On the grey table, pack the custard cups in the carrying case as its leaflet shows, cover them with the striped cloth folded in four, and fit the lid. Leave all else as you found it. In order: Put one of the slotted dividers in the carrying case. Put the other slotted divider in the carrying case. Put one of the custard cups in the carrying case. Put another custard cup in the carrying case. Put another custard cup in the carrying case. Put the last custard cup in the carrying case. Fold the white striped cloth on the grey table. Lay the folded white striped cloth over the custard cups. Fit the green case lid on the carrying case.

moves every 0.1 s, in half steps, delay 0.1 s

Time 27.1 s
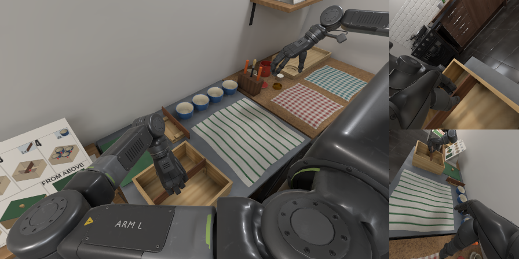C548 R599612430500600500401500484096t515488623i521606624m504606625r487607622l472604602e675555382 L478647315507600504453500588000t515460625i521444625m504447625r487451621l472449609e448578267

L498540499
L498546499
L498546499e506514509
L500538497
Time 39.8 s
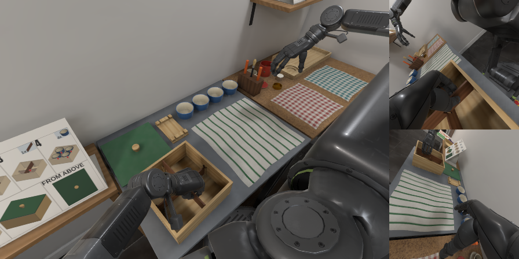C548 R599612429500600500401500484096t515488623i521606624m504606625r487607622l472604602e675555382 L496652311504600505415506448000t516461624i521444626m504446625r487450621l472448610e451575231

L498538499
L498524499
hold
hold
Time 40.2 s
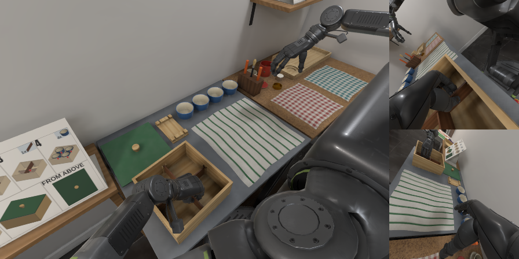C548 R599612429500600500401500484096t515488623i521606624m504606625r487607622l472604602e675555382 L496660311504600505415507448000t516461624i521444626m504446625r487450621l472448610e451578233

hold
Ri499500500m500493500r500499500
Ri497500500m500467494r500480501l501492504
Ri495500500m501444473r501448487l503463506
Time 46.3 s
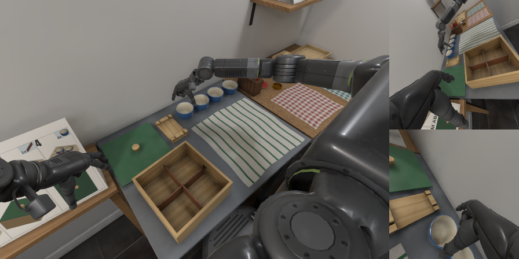C548 R484650428500600500408500538072t515488623i515605624m506544575r490540566l479539560e582590400 L431612303501600501458501409096t515512623i524395625m506394625r490460568l478461561e457561216

hold
Lr500500499
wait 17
R503512500
R503526500
R503538500
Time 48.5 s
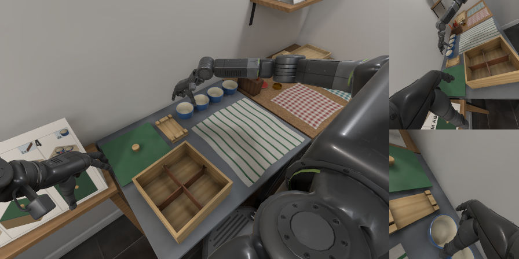C548 R484651428500600500408500538072t515488623i515605624m506544575r490540566l479539560e582591400 L431612303501600501458501409096t515512623i524395625m506393625r490460566l478461560e457561216

R502540501500502500500
R502540501
R503532500500500500500
R503516500
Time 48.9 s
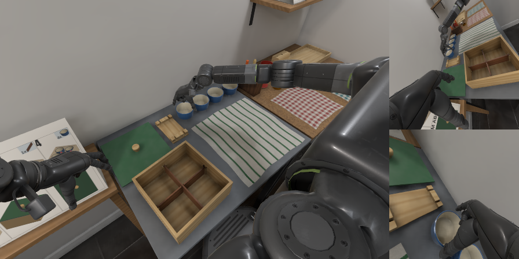C548 R484659428500600500408500539072t515488623i515605624m506544575r490540566l479539560e580594397 L431612303501600501458501409096t515512623i524395625m506393625r490460566l478461560e457561216

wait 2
R503498500
hold
Rt500503501i500491502
Rt500505502i500490502
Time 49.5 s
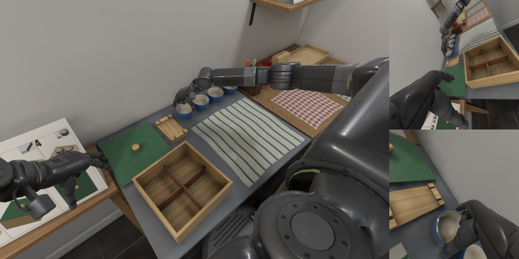C548 R484661428500600500408500539072t515488623i515605624m506544575r490540566l479539560e580595396 L431612303501600501458501409096t515512623i524395625m506393625r490460566l478461560e457561216

Ri500491501
Rt499500500i500498500
Rt500506502i500493502m500500499r500500499l500501499
Rt500514503i500486502m500500497r500500497l501500497
Rt501520504i501480502
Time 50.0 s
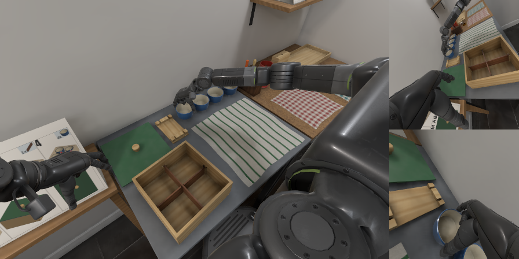C548 R484662428500600500408500539066t515490624i515597625m506544574r490540566l479539560e580595396 L431612303501600501458501409096t515512623i524395625m506393625r490460566l478461560e457561216

Rm500500497r500500497l501500497
Rt501521504i501481501m500500497r500500497l501500497
Rt500521504m500500497r500500497
Rm500500497r500500497l500500498
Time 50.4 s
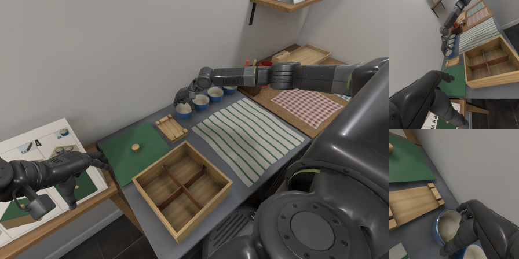C548 R484661428500600500408500539063t515491624i516594626m506544570r490540562l479539556e579595396 L431612303501600501458501409096t515512623i524395625m506393625r490460566l478461560e457561216

Rt500521504m500500497r500500497l500500498
R506488499
R508470499t501520504i500481501m500500497r500501497l500501498
R512442497
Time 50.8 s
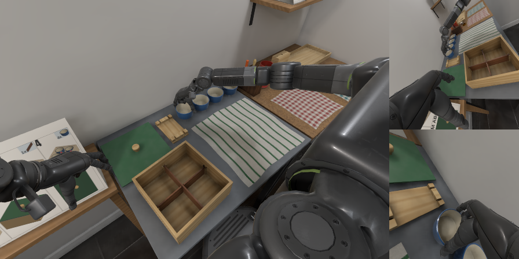C548 R484661427500600500408501539063t515491624i516595626m506544567r490540559l479539553e580595397 L431612303501600501458501409096t515512623i524395625m506393625r490460566l478461560e457561216

R516416495m500500497
R518400489e533460533
R517396480m500501498r499501499l500501499e530456530
R510406460498498499500
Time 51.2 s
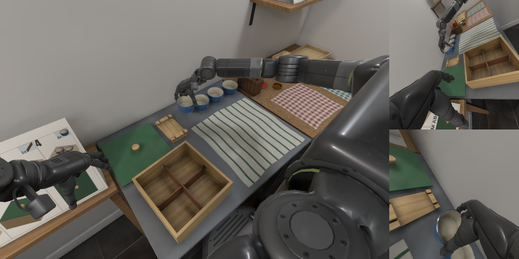C548 R487647427500600500408500539063t515491624i515595626m506544564r490540557l479540552e586590402 L431612303501600501458501409096t515512623i524395625m506393625r490460566l478461560e457561216

R501424438498496499500
R491450416500494500500r500502499l500501499
R485474401500492500500
R480492390498490499500
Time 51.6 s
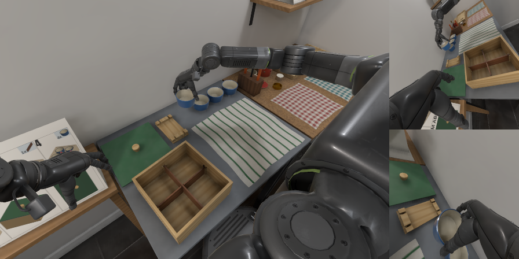C548 R487631415500600500407500537064t515491624i515595626m506545563r490541557l478541551e589585405 L431612303501600501458501409096t515512623i524395625m506393625r490460566l478461560e457561216

R478500390497490500500
R476502389499488502500e463510482
R476502389500488500500e457506480
R477500388500486500500
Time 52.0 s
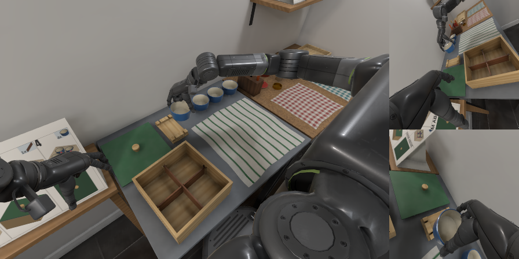C548 R482631393500600500405500530064t515491624i515595626m506545563r490543556l478542551e583587402 L431612302501600501458501409096t515512623i524395625m506393625r490460566l478461560e457561216

R478500390500486500500
R477500388500486500500
R478500390500488500500
R478502390499488502500
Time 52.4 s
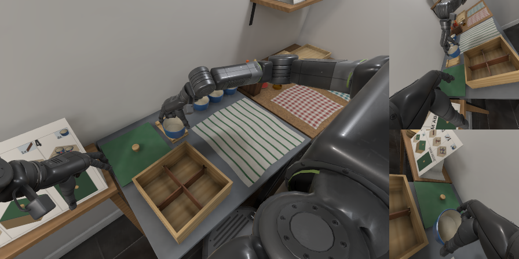C548 R477632370500600500402500521064t515491624i515595626m506545563r490543556l478542551e574589396 L431612303501600501458501409096t515512623i524395625m506393625r490460566l478461560e457561216

R478500390499488502500e444506458
R476500389500488500500e441502453 Le499494502
R478500390500488500500e440502447
R478500393500490500500e441490448
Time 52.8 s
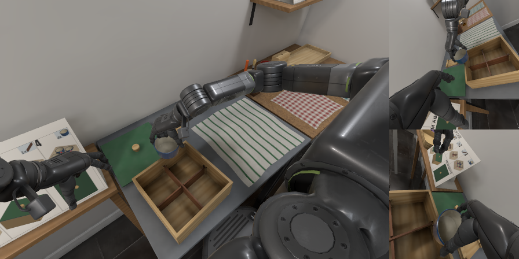C548 R471633348500600500401500512064t515491624i515595626m506545563r490543556l478542551e563591388 L431612303501600500458501409096t515512623i524395625m506393625r490460566l478461560e456561216

R480500400500492500500e443478452
R483498417499492502500e453482457
R489500439
R495498466
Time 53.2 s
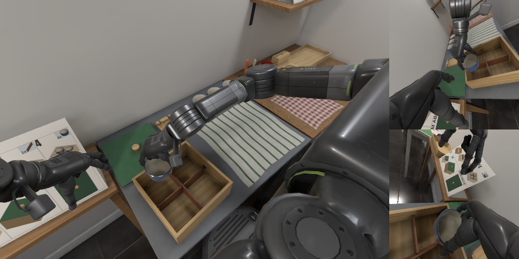C548 R467634327500600500400500506064t515491624i515595626m506545563r490543556l478542551e552589378 L431612302501600501458501409096t515512623i524395625m506393625r490460566l478461560e456560216

R501498486500498500500
hold
hold
hold
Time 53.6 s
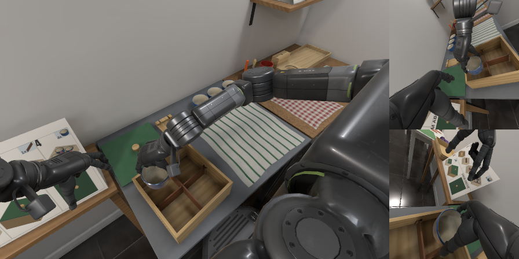C548 R466634323500600500400500505064t515491624i515595626m506545563r490543556l478542551e550589375 L431612303501600501458501409096t515512623i524395625m506393625r490460566l478461560e456560216

R502510501
R500528503
R502550504502502501500
R503562502
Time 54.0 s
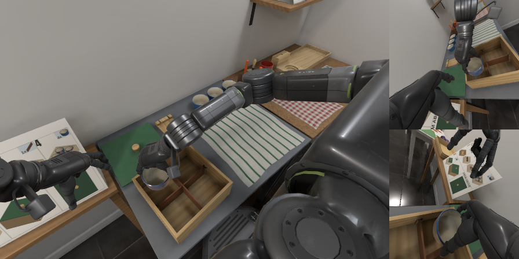C548 R465638323500600500400500505064t515491624i515595626m506545563r490543556l478542551e550590375 L431612302501600501458501409096t515512623i524395625m506393625r490460566l478461560e456560216

R503568500
R503570500e505528484
R503560500
R503544500
